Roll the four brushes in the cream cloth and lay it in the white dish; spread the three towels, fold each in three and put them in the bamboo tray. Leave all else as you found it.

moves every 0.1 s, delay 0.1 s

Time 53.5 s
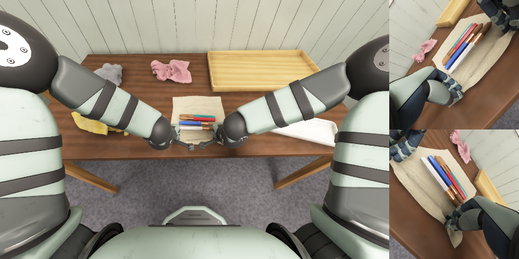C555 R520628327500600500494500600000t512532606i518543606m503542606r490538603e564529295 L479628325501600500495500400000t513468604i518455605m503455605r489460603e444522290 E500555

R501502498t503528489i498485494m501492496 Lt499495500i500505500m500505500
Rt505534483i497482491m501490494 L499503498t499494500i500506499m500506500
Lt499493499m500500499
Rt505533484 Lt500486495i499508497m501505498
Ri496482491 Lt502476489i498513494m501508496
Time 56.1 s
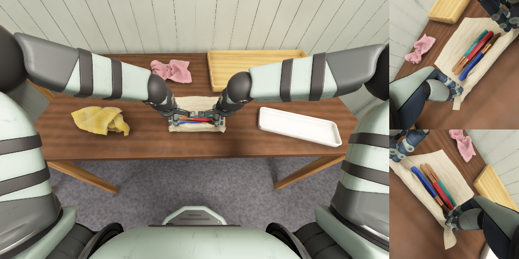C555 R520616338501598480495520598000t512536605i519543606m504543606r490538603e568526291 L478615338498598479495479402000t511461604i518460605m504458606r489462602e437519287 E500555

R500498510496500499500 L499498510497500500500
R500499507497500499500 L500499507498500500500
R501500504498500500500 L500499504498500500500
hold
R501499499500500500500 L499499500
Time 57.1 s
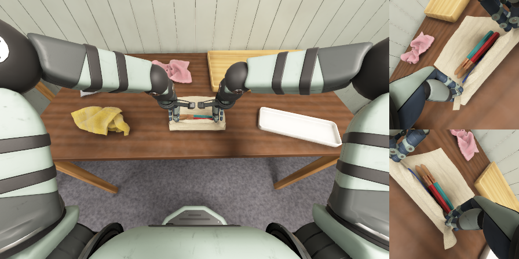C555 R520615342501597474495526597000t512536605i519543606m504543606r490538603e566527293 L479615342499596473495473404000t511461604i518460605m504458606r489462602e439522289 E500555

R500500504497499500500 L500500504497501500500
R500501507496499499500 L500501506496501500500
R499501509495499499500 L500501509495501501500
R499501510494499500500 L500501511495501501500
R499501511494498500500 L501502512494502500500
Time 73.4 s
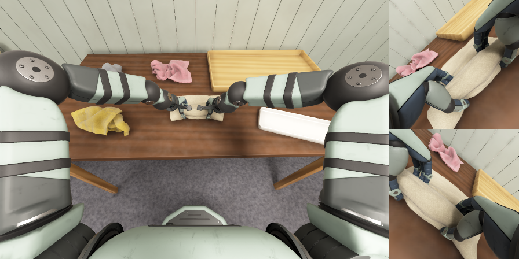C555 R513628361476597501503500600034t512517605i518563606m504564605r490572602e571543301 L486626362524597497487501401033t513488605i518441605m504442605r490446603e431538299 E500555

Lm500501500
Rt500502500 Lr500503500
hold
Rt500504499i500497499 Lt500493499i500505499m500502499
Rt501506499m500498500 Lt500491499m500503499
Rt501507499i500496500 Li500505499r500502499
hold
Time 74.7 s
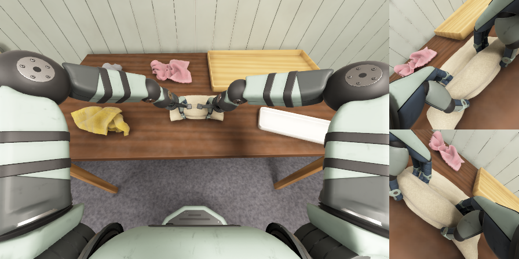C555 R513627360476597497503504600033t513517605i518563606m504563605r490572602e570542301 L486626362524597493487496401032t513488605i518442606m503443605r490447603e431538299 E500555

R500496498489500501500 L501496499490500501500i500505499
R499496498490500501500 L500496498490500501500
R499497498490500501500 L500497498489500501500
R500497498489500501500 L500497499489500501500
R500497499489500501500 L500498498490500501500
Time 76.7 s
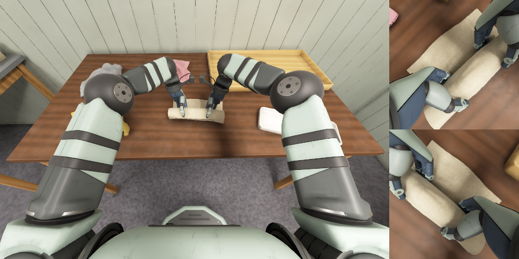C555 R512623354470564430500574567033t513517605i518563606m504563605r490567602e549551307 L486623356518564425489426434031t513487605i518442606m503444605r489448602e455553306 E500555

R499500493489500501500 L499499493490500501500i500505499r500502500
R499500493490500501500t500505499i500495499m500499500r499500500 L499500493491500501500t500495499r500502500
R500500494492499501500t500505499r499499500 L499500494492500501500t500496499m500501500
R500500495494499500500m500499500 L500500494494500501500t500497500
R500500496497500500500 Lt500498500i499503500
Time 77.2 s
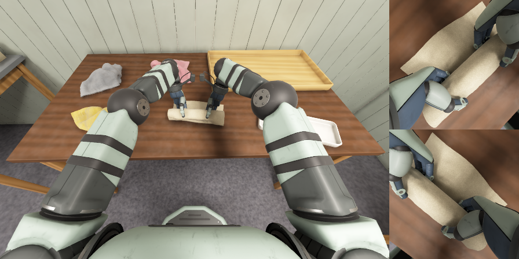C555 R512623351469550419499585553029t513520604i518562606m504561605r490564602e541558308 L486622353517550415491415448027t513484604i518443605m503445605r489449602e460564307 E500555

Rr500499500 L499499496499500500500
Li500503500r500501500
hold
Rr500499500 Lr500502500
Rm500499500
hold
R500499496 L500498496
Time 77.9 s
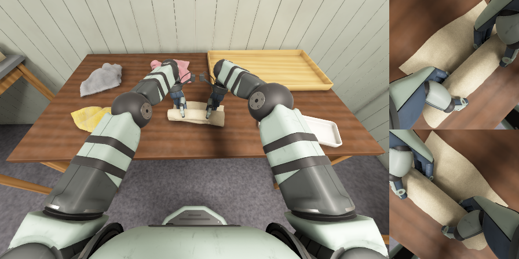C555 R512623351469548418499586551028t513520604i518561606m504560605r490562602e540559308 L486622353517547414491413451027t513485605i518443606m503446605r489451603e460565307 E500555

hold
hold
hold
hold
L499499497501500500500
L499498497503500500500t500501500i500499500m500497501r500496500
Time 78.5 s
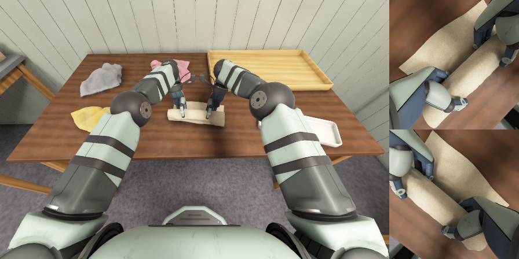C555 R512623351469548418499586551028t512520604i518561605m504560605r490562602e541558308 L486622352517547414491413451027t513485605i518443606m503446605r489451603e460564307 E500555

L500498498505500499500t500508501i500488501m500486502r500485502
L500498498506500499500t500516500i500479500m500481501r500474501
L499498498506500499500t500516500i500479499m500479500r500473499
R501499498t500505499 L499498499508500499500m500483499e495489498
L499500500509500499500m500482498r500487498
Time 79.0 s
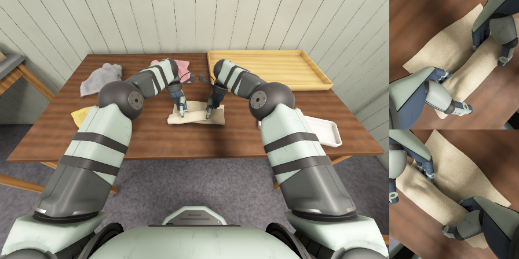C555 R512623351469548418499586551027t513521604i518561605m504560605r490562602e541558308 L486621353517555418490419443060t513500605i518424606m504429606r490428604e458557307 E500555

L499501500511500499500i500495499m500484498r500488498
L499501500513499499500m500486498r500489498
L499501500515499499500m499487498r500489498
L499501499516500499500i499500500r499491498
L500500499517500498500i500501500m499491499r499492499
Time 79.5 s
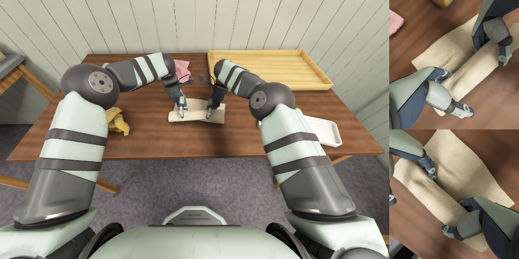C555 R512623351469548418499586551027t513521604i518562605m504560605r490562602e541558308 L486620353519572434489434425073t513503605i518418605m504417604r490418602e448546305 E500555

L500499499518500498500m499494500r499494499
R500499498 L500499498518500498500i500502500m499497500r499497500
L500498497518500498500m500503501r500502501
L500498497519500498500m500507501r500506501
L500498497520499498500m501508501
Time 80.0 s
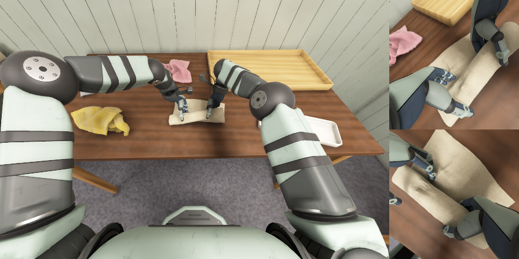C555 R512623351469548418499586551026t513522604i518562605m504559605r490562602e541558308 L486620354520589460487462408074t513503605i518420605m503412604r489414601e434538300 E500555

L500498496520499498500
Rt500502500 L501498497519500498500i500499500
L500500497519500498500
L500500497519500498500r500501500
L500500497519500498500
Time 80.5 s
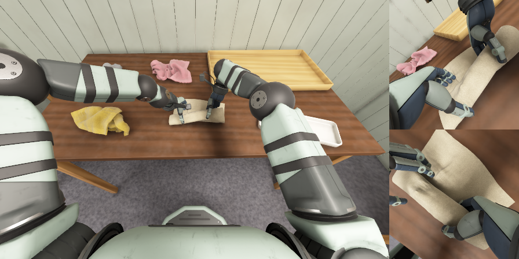C555 R512623351469548418499586551027t513521604i518561605m504559605r490562602e541558308 L486621354524597494487497401071t513503605i518419605m504419605r489418602e426535296 E500555

Rt500503499 L500500497520500499500
L499500497520499499500
L500500497519499498500
L500501497517500498500
Rt500503500 L500501498515500499500
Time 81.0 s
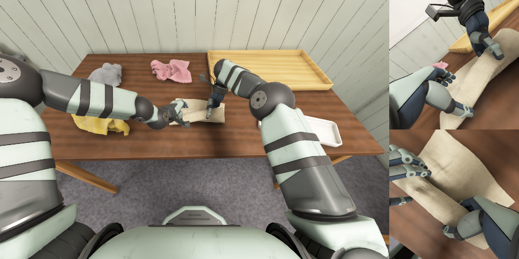C555 R512623351469548418499586551027t513521604i518561605m504559605r490562602e541558308 L486621354526593527487531406071t513503605i518419605m504419605r489419602e422537296 E500555

L499501498514500499500
L501501498512500499500
L500501498509500499500e498512505
L500500499507500499500
L500500499506500500500
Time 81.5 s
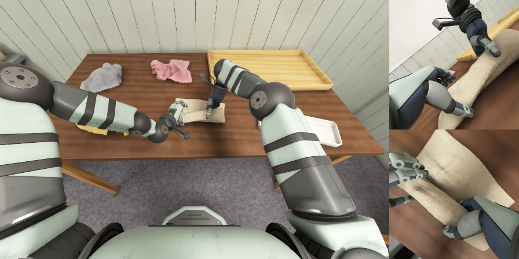C555 R512623351469548418499586551027t513521604i518561605m504559605r490562602e541558308 L486621354528584546488551415071t513503605i518419605m504419605r489419602e421542298 E500555

L500500499504500500500
hold
Rt500502499
hold
hold
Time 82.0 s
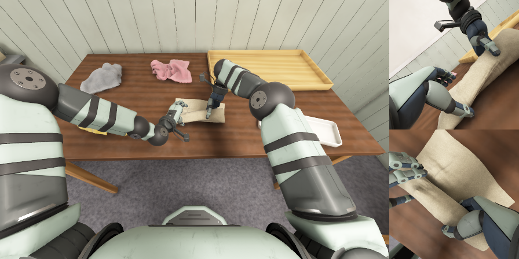C555 R512623351469548418499586551027t513521604i518561605m504559605r490562602e541558308 L486622354528582550488554417071t513503605i518419605m504419605r489419602e422543299 E500555

Rt500504499
Rm500499500 L501499500
Rt500505499i499495499 L502499501
hold
hold
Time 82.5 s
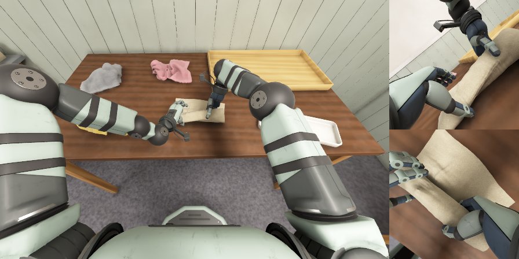C555 R512623351469548418499586551026t513521604i518561605m504559605r490562602e541558308 L486621354528582550488554417071t513503605i518419605m504419605r489419602e422543299 E500555

Rt500504500 L500499499
Rt500503500i500496500
hold
hold
Li500503500m500502500r500503500
L500500499499500500500t500497499i500506500m500505500r500506500
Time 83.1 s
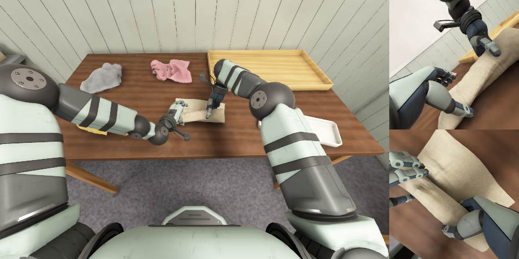C555 R512623351469548418499586551026t513521604i517561606m504559605r490562602e541558308 L486621354528582550488554417071t513503605i518419605m504419605r489419602e422543299 E500555

Rt500502499 Lt500493499i500509500m500508500r500509500
Rt500502500i500496499m500501500 L501501499499500500500t500490499i500510500m500510500r500510500
Rt500501500i500497499 L501501499499500500500t500489500i500511500m500511500r500511500
L501501499498500500500t500489500i500511500m500511500r500511500
Rt499502500 L500501499t500488500i500505500m500505500r500505500
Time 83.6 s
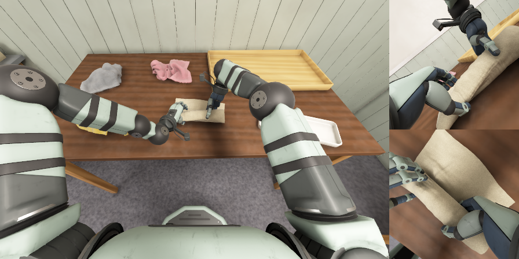C555 R512623351469548418499586551027t514520604i517561605m504559605r490562602e541558308 L486622354528583548488552416043t513490604i518435605m504434605r489435602e421544299 E500555

Rt499505499i500496499m500499500 L500501498499500501500t500496500i500505500m500505500r500505500
L500501498499500501500t500497500m500504500
L501501498498500500500t500496500
hold
L500501499t500499500i500501500m499500500
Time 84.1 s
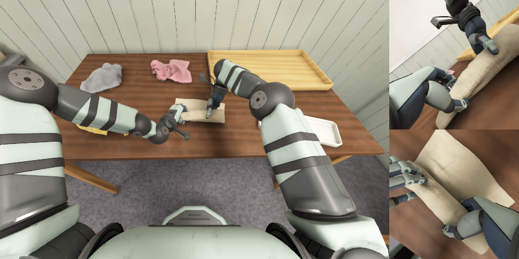C555 R512623351469548418499586551026t513522604i517561605m504559605r490562602e541558308 L486623354528585546488550414035t513486604i518438605m504439605r489440602e421544299 E500555

Rt500505499i501494500 Lt500495500i500504500m500502500r500504500
Lt500494499r500505500
Lt500493499i500505499
Rt500503499i500495499 Li500505499m500503499r500503500
hold
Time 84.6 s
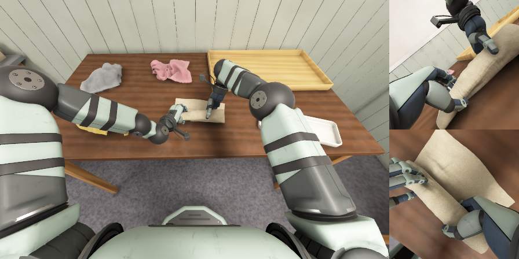C555 R512623351469548418499586550026t513522604i518561606m504558605r490562602e541558308 L486623354528585545488550414033t513485604i518438606m504440605r489443602e421544299 E500555

Rt499502500i500496499
Lm500502500
Rt500504499
Rt500503499
hold
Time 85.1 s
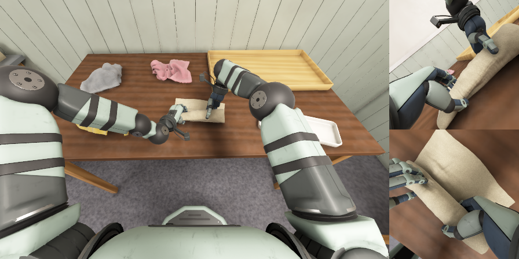C555 R512623351469548418499586550025t513522604i518561605m504558605r490562602e541558308 L486623354528585545488550414033t513486605i518438605m503440605r489444602e421544299 E500555

Rt499501500
Rt500503500
Rt500504499i500495499
L500500499
Rt499502500i500497500
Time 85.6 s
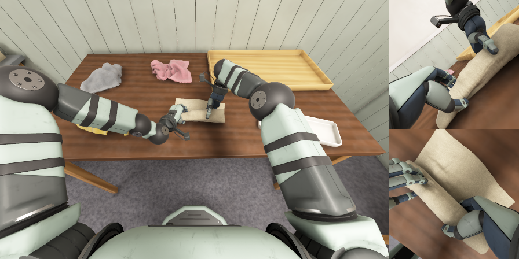C555 R512623351469548418499586551024t513523604i518559605m504558605r490562602e541558308 L486623354528585545488550414033t513486604i518439605m503441605r489444602e421544299 E500555

Rt499500500
Ri500498500
hold
hold
R500498498t500499500i499500500m500502500r500501500
R500498498502500500500t499491501i500508501m500509501r500508501
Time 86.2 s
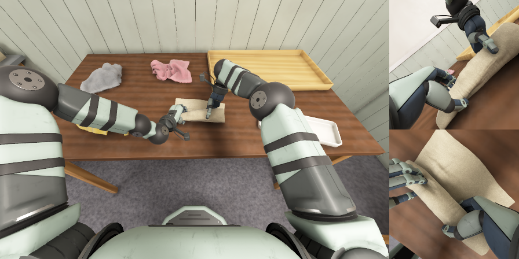C555 R512623351469548418499586551024t513522604i518560605m504558605r490562602e541558308 L486623354528585545488550414033t513486604i518439605m503441605r489444602e421544299 E500555

R501497499504500500500t500480501i500517501m500518501r500516501
R501497499506500500500t500478500i500519499m500519500r500516500
R501498499507500500500i500515498m500518499r500515499 L501499499
R501500499508500499500i500509498m499515499r500513498
R501501500509500499500i500506499m499513499r500512498 Lt500493499
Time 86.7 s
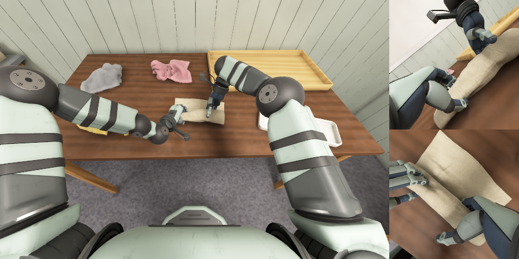C555 R512621351469554422499582557063t513501605i518579605m504574605r490575603e544554308 L486624354528585545488550414033t513486604i518439605m503441605r489444602e421544300 E500555

R501501500511500499500m499511499r500511498
R502501500513500499500m499510499r499510498e525492498
R502501500515500499500r499509498
R502500500517500498500i500498500
R501500499517500498500i500496501r499506499
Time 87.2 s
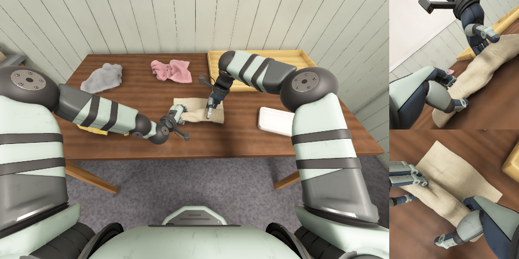C555 R512621352471570435500568573074t513498604i518585604m503584605r490583601e556548306 L486624354528585545488550414032t512485604i518439605m503441605r489444602e421544300 E500555

R500499498518500499500m500502500
R500498498518500499500i500497501r499501501
R500498497519500499500m501495501r500495501
R499499497519500499500m501494501r501493501
R499499497520500499500m500494501
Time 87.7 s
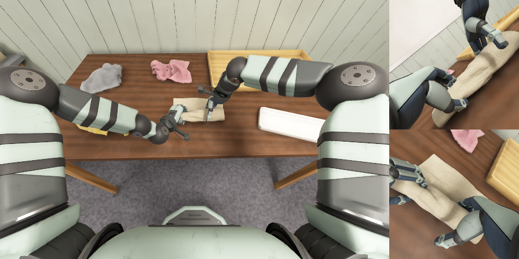C555 R512622352473588461502541591073t513498604i518581606m503587605r489587601e569543301 L486624354528585545488550414032t512485604i518439605m503441605r489444602e421544299 E500555

R500499497520500498500m500497500r500497501
R501500497519500498500e510501497
R500501498519500499500 Li500504499
R500501498519500499500
R500500497518501498500
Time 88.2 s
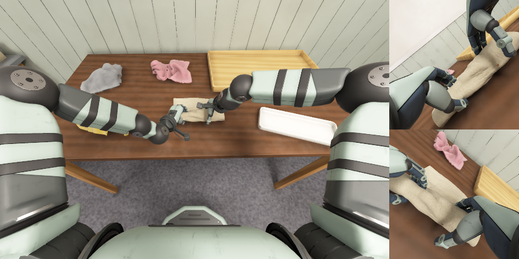C555 R512622352476597494502507600070t513498604i518581606m503581605r489581602e576542299 L486624354528585545488550414032t512485604i518439605m503441605r489444602e421544300 E500555

R500500497518501498500
R499500497519500499500
R500501497518500499500
R500501497516500499500
R500501497515500498500
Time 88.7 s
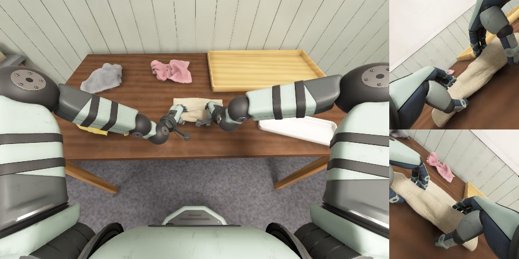C555 R512623352478594526503474596070t513498604i518580606m503581605r489581602e574542300 L486624354528585545488550414032t512486604i518439605m503441605r489444602e421544300 E500555

R500500498514500498500
R500501498513500499500
R500502498510500499500
R500501498506500500500
hold
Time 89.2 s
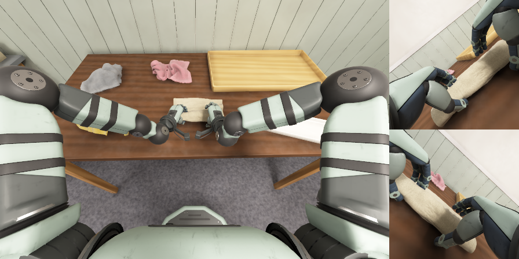C555 R512623352480586547501452588070t513498604i518580606m503581605r489581602e570546303 L486624354528585545488550414032t512485604i518439605m503441605r489445602e421544300 E500555

R500499499
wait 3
R499499499
hold
R499499499
hold
